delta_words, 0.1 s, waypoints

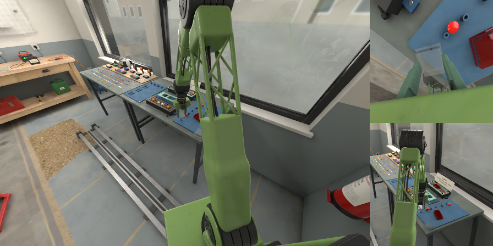R -25 587 730, -1 100 -1, 92 1 39, 46. Base. Head -16 42. Camera 1474, 0 67 74, 100 0 0

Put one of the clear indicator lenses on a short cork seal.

R left 52 up 10 away 65 ccw 13 tipleft 3 close 10 B500500500 E497499
